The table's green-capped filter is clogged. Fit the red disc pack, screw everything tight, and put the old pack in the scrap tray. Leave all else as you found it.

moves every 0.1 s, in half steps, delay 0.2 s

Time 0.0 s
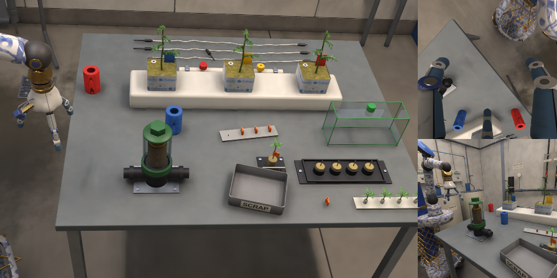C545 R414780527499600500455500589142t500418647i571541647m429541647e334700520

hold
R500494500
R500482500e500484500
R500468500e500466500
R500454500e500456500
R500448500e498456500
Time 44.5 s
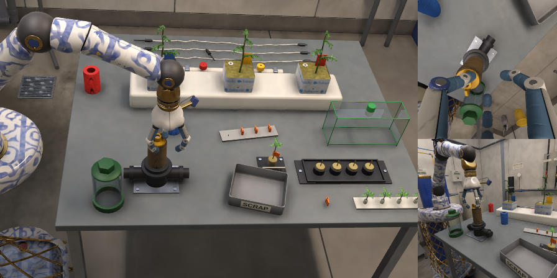C545 R495781521500600500513500401051t500468646i530518646m470517646e417694523

R452500499500520500500t500496500
R455500481500520502500t500496501
R466498466500520502500
R482498459500520500500
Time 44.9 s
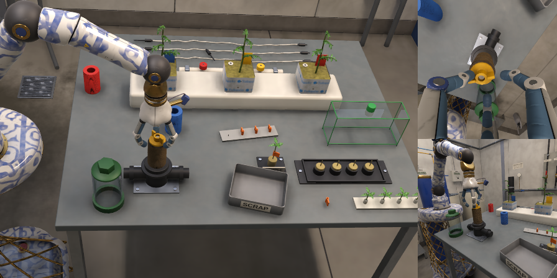C545 R486780522501600500498500400055t500463647i530518646m470517646e409688524

R500498458500520500500
R518498465500520500500t500504499
R533500478500520500500t500505499
R542500498498522500500t500504499
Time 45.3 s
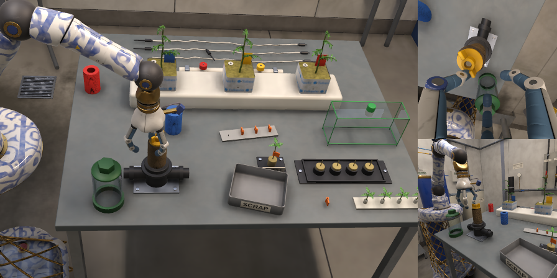C545 R484780514500600501483501401055t500462647i530518646m470517646e409688522

R537500518498522500500
R524498533500522500500
R509500543500520500500
R491500546500520500500t500497501
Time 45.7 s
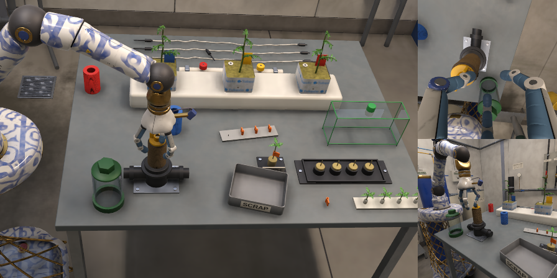C545 R492780516500600500468500405051t500468646i530518646m470517646e415692524

R472500540500520500500t500496501
R458498526500522498500t500496501
R451498511500520500500t500496501
R460500504500520500500
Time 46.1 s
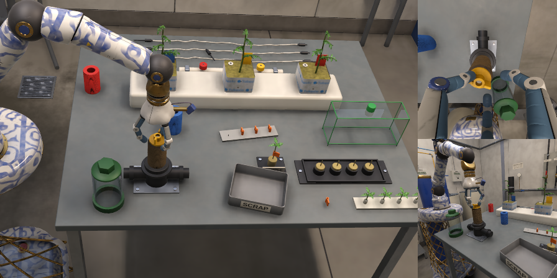C545 R487780524500600500453500412053t500466647i530518646m470517646e410689528

R478500503500520500500
R500500508500520500500
R519498515500520502500
R533500514500516502500t500502499
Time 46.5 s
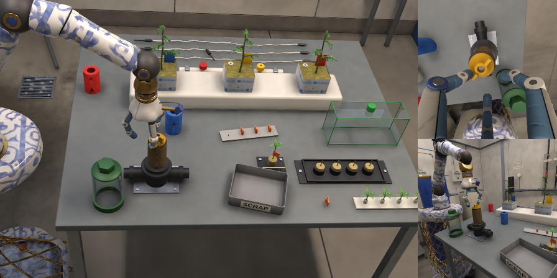C545 R482780525501600500441500419055t500463647i530518646m470517646e406686529

R542502506
R534502500
hold
hold
